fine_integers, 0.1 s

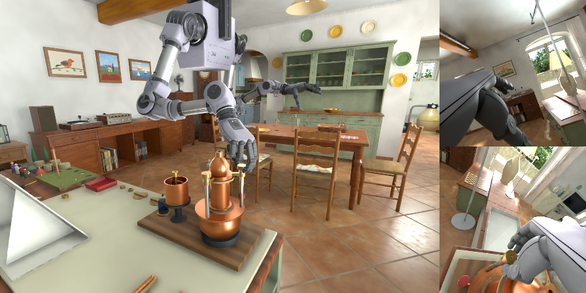R 403 -417 261, -1 -1 -100, 90 -43 -1, 30, tips 15 24 124, 23 70 125, 5 69 125, -11 40 65, -27 37 59. L 457 249 426, 66 -26 -71, -75 -13 -65, 96, tips 15 12 123, 26 -105 124, 5 -106 125, -16 -106 122, -40 -102 103. Base. Camera 659 -949 467, -51 82 -25, 85 53 -1
40339,-41734,26092,26532,16796,-270,3011,1492,2426,12423,2252,6981,12541,500,6894,12521,-1129,3979,6532,-2697,3721,5883,45654,24866,42612,-19088,18535,-10212,9600,1502,1199,12308,2592,-10545,12443,500,-10621,12529,-1612,-10633,12168,-3973,-10203,10318,0,0,0

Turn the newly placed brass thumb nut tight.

40298,-41638,26192,21207,23214,-117,3035,1484,2358,12439,2218,7019,12539,500,6900,12518,-1132,3976,6610,-2699,3721,5976,45661,24856,42616,-19089,18513,-10198,9600,1500,1195,12309,2592,-10541,12444,500,-10617,12530,-1612,-10633,12168,-3972,-10201,10319,0,11,-3
